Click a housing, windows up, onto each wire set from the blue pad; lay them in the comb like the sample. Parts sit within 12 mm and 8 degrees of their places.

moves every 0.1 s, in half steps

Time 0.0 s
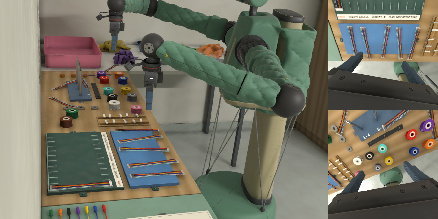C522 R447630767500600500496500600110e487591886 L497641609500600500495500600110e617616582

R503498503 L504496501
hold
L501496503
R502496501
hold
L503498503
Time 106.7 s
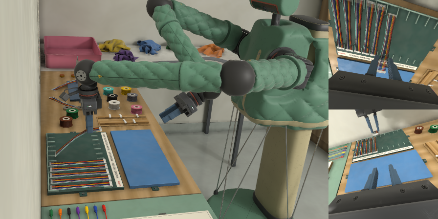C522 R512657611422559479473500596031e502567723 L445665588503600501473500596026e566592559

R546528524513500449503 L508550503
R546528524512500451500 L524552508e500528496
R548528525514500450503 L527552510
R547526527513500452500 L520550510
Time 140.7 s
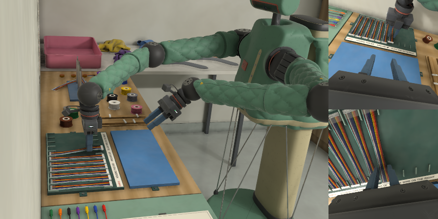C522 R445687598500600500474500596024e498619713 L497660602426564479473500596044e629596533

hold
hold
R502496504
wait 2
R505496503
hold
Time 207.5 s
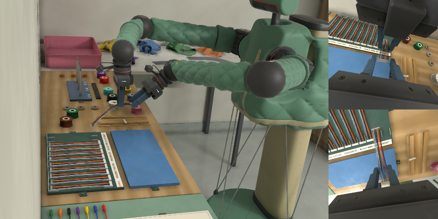C522 R469655635500600500474500597025e482598761 L479654638426564479473500596039e586587547

L510500504
L517504506
L521506508e497504501
L519504507
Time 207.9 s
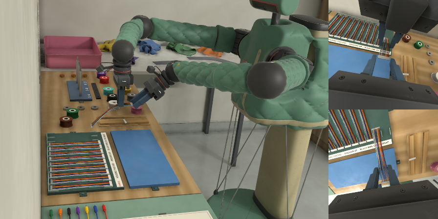C522 R469655635500600500474500597025e482598761 L482655638426564479473500596039e587588547

L513500506
L507500504
hold
L502498504500500500477
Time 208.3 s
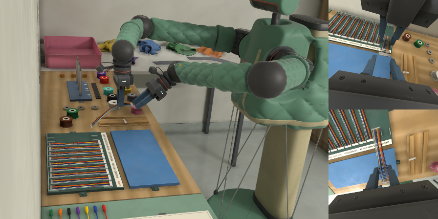C522 R469655635500600500474500597025e482598761 L483656639426564479473500596039e587588547

hold
hold
hold
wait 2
L497496501
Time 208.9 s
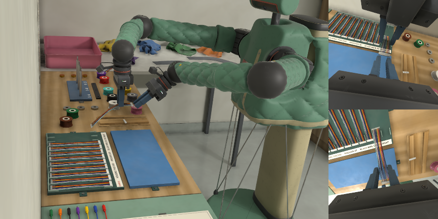C522 R469655635500600500474500597025e482598761 L484656639426564479473500596016e587588547

L494496499
L489498498
L488498500
L488496500
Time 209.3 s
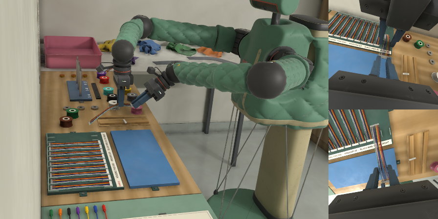C522 R469655635500600500474500597025e482598761 L481656638426564479473500596016e587588547

L488496500
L491496499
hold
L499498502
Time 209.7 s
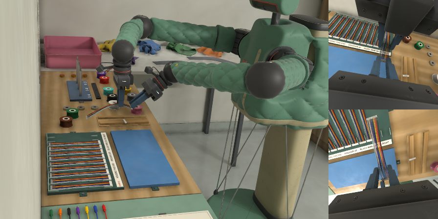C522 R469655635500600500474500597025e482598761 L479656637427564479473500596016e586588547

hold
L505498503
L513496506
L519496507
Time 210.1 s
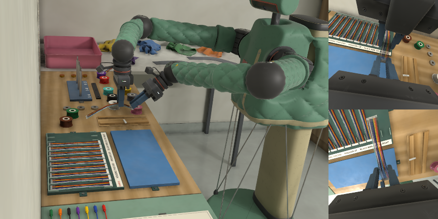C522 R469655635500600500474500597025e482598761 L480656638426565479473500596016e586588547

L523496509e500500500
L519496507
L511496505
L503498502
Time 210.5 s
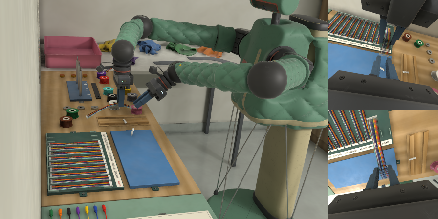C522 R469655635500600500474500597025e482598761 L484656639426564479473500596016e587588547

hold
hold
hold
hold
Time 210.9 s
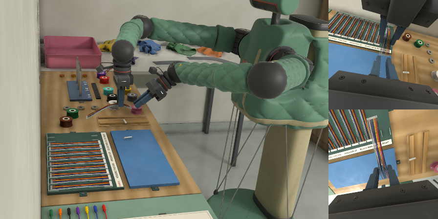C522 R469655635500600500474500597025e482598761 L484656639426564479473500596016e587588547

hold
hold
hold
hold
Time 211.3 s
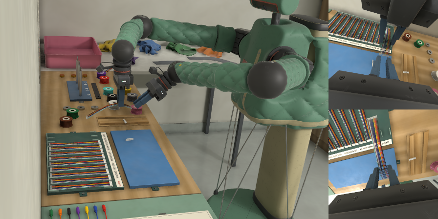C522 R469655635500600500474500597025e482598761 L484656639426564479473500596016e587588547

hold
hold
hold
hold
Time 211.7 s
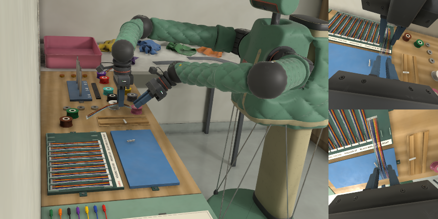C522 R469655635500600500474500597025e482598761 L484656639426564479473500596016e587588547

hold
hold
hold
hold
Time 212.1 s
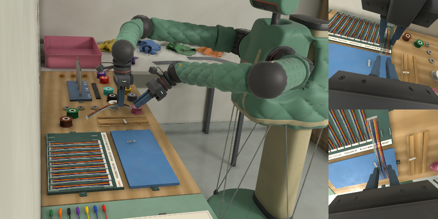C522 R469655635500600500474500597025e482598761 L484656639426564479473500596016e587588547

hold
hold
hold
hold
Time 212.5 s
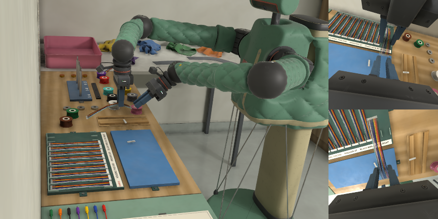C522 R469655635500600500474500597025e482598761 L484656639426564479473500596016e587588547

hold
hold
hold
hold
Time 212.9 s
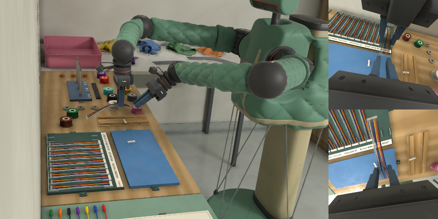C522 R469655635500600500474500597025e482598761 L484656639426564479473500596016e587588547

hold
hold
hold
hold
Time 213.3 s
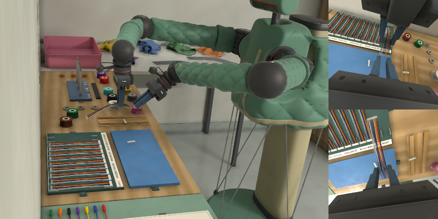C522 R469655635500600500474500597025e482598761 L484656639426564479473500596016e587588547

hold
hold
hold
hold
R495496530
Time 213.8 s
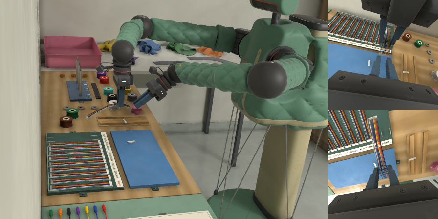C522 R469655635500600500474500597025e482598761 L484656639426564479473500596016e587588547

R486496560 L501498503499504497503
R478496585 L500510504502518478500
R476498591 L501522503507532458507
R476498591 L503528499508542446500
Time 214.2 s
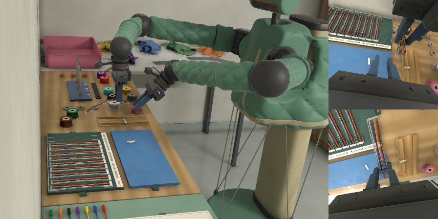C522 R465655649500600500474500597025e480598775 L483658639435575488484501599023e590586546

R479498588 L504526498506542445503e494476510
R476496591 L502524497500544443500e474472519
R475496593 L504522498494544445503
R475496593e506502574 L505524496490544444500
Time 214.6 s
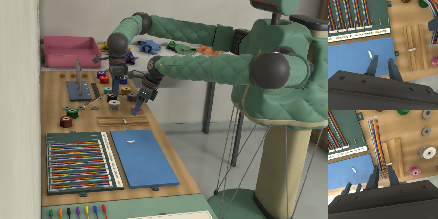C522 R460655667500600500474500597025e480599793 L484664637468595504515501599029e587581548

R477498590 L506522494487542445503
R477496590 L506522490482544446500
R479496591 L506520487478544449503
R478496592 L505518484474544451500
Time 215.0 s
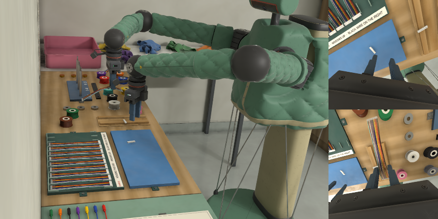C522 R455655685500600500474500597025e482599809 L484669635505600497545501590035e574579557

R477498594 L503516483469544451503e403490577
R477498590 L502514482466542456500e403490584
R476496591 L497512482463544458503e405492589
R476496591 L497512479458544462500e410496592
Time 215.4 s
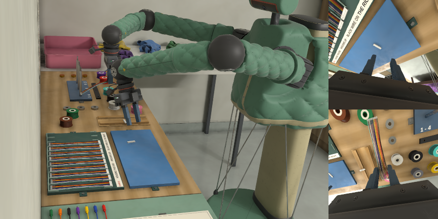C522 R450655704500600500474500597025e486600825 L484673631532590470570499571041e557576572

R479496588 L495512478456544465503e417496592
R482496578 L493510477453544469500e420500594
R485496562 L492508479455540474500e427504591
R492496535 L494504487470526484500
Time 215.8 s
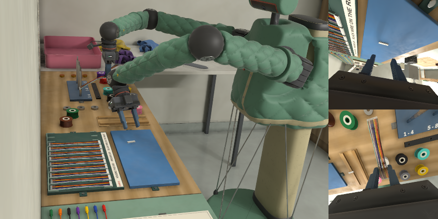C522 R446655719500600500474500597025e491600838 L483675628536570438586499550044e543573588

L498500492487512494500
L501498494497502501500
R503496495
hold
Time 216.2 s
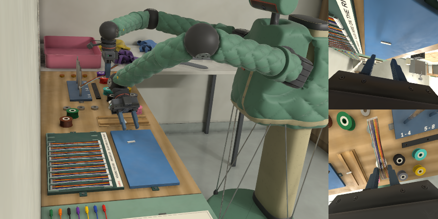C522 R445655722500600500474500597025e492600839 L482676626534562429590500543044e541573591

hold
R503498499 L503498499
R503496495 L504500498
R503496495
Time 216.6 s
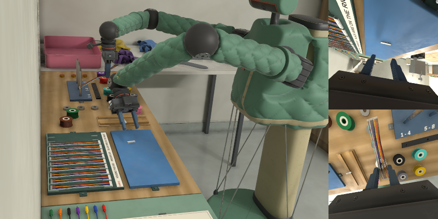C522 R445655722500600500474500597025e492601839 L482676626534561429590500543044e541573591

hold
hold
hold
L504518493
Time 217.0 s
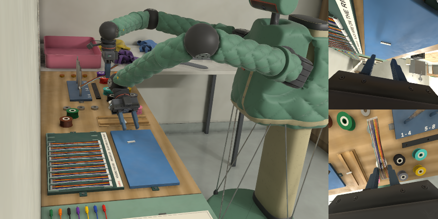C522 R445655722500600500474500597025e492601839 L482676626534562429590500543044e541573591

L507538488
L509548485
L508540486
L506532490
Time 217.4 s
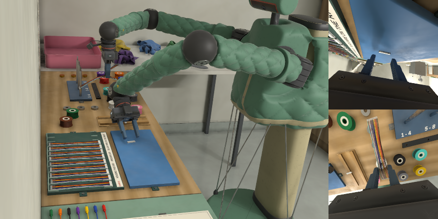C522 R445655721500600500474500597025e492601839 L483686624534561429590500543044e540578590

L506522494e488522509
L505512496
hold
hold
L501498498500500500460
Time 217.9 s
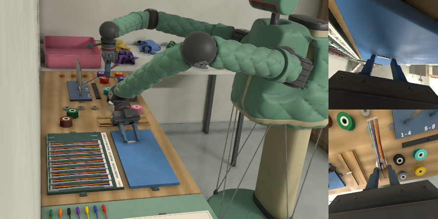C522 R445655722500600500474500597025e492601839 L484688623534561429590500543044e539580590

L501498498500500500460
L503498499500500500460
L503498499500500500464
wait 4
L502498497
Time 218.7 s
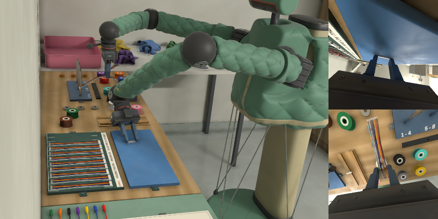C522 R445655721500600500474500597025e492601839 L484688623534561429590500543032e539580590

hold
hold
hold
R511492471501500494500 L503468499
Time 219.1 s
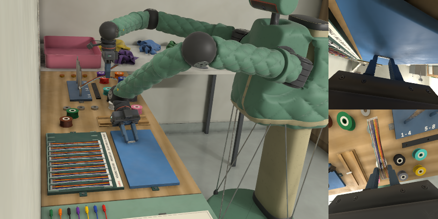C522 R445655721500600500474500597025e492601839 L484688623534561429590500543032e539580590

R517488442503500488500 L506440501503498502500
R526488417504500486500 L510434506521488511500e535476463
R529494412504500486500 L517450511540474523500e557492432
R531498409505500484500 L517460518556464535500e583508401
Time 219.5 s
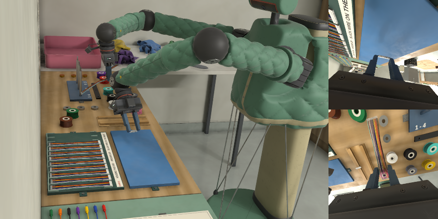C522 R449653707509600502474500597025e486600825 L485677624534573441586500551032e548574582

R530500410505500484500 L518468521563458546500e600524388
R531500408503500483500 L515466526565454554500e619532381
R532500410503500483500 L514462527562454560500e626538388
R531500411503500483500 L510458525557456564500e628544400
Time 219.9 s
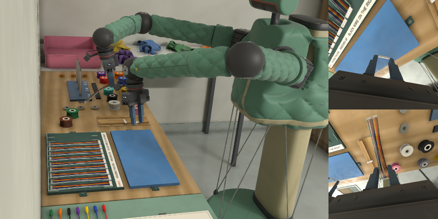C522 R455654687523597506474500597025e482601807 L488670630509599491564501577032e572578559

R529500412505500484500 L507454523552456568500e631546409
R529500412505500484500 L508448521545454572500e632546419
R529498415503500483500 L510442522539456574500e619546437
R526498424502500485500 L508444521531460571500e597544454
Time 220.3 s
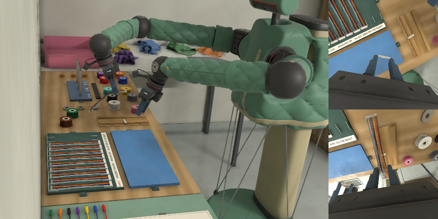C522 R460654670533594509474499597025e479603787 L489661633465593513540502592032e600585542

R522500434503500488500 L507452519524464564500
R519500439503500488500 L504460517517468560500
R521500440503500488500e504514413 L503464514513470560500
R520498442502500489500 L504468509509470557500
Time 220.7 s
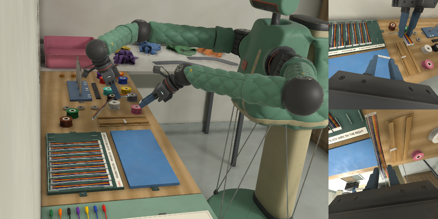C522 R465655655542590512474499597025e480605772 L490652636423563510513501599032e612595536

R520498444502500489500 L504468509505470557500
R521498443503500488500 L504470509501470559500
R522498438503500488500 L503470511498468560500e454568509
R521498440502500489500 L503474511495466565500
